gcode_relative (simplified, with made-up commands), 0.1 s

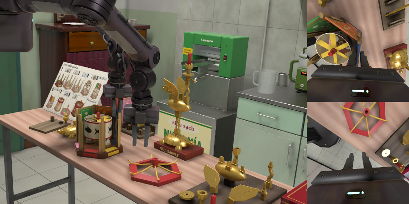R 460 -281 931, 0 1 -100, 93 -37 0, 26. L 464 95 913, 0 0 -100, 100 2 0, 14. Base. Camera 129 -1418 1392, 30 92 -26, 95 -30 4

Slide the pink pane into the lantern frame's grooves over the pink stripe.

T2 G91 G1 X2.0 Y5.4 Z20.6 A0.0 B-0.5 C-2.0 S13.7
